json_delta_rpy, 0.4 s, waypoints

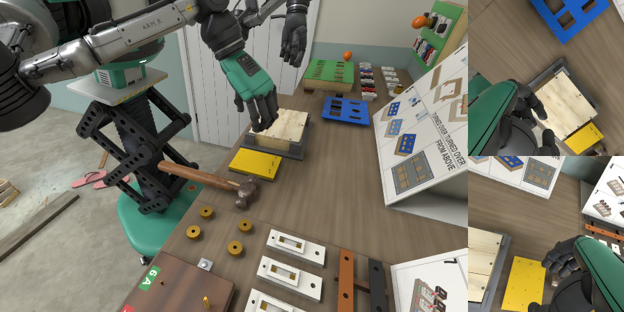R 517 -146 949, -14 22 -96, 94 -27 -20, 52, tips 15 13 124, 21 80 125, 4 80 125, -12 81 121, -28 83 109. L 550 114 999, 5 -90 -44, -9 -44 89, 6, tips 18 -32 106, 18 -62 108, 7 -44 74, -10 -41 66, -22 -39 60. Base. Camera 654 -572 1185, -31 72 -62, 92 39 -2

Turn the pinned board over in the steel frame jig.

{"right": {"position": {"x": 11.9, "y": 25.4, "z": 13.5}, "rotation": {"roll": 11.7, "pitch": 13.3, "yaw": -18.0}, "thumb": {"thumb_x": -0.6, "thumb_y": 0.1, "thumb_z": 0.3}, "index": {"index_x": 0.0, "index_y": 0.1, "index_z": 0.0}, "middle": {"middle_x": 0.0, "middle_y": 0.1, "middle_z": 0.0}, "ring": {"ring_x": 0.2, "ring_y": 0.0, "ring_z": 0.0}, "little": {"little_x": 0.6, "little_y": 0.6, "little_z": -0.4}}, "left": {"position": {"x": -0.1, "y": 0.0, "z": 0.2}, "grip": 0.07, "thumb": {"thumb_x": 0.0, "thumb_y": 0.1, "thumb_z": 0.0}, "index": {"index_x": -0.5, "index_y": -0.4, "index_z": -0.1}, "middle": {"middle_x": 0.0, "middle_y": -0.1, "middle_z": -0.3}, "ring": {"ring_x": 0.0, "ring_y": 0.0, "ring_z": -0.5}, "little": {"little_x": 0.1, "little_y": 0.1, "little_z": 0.0}}}
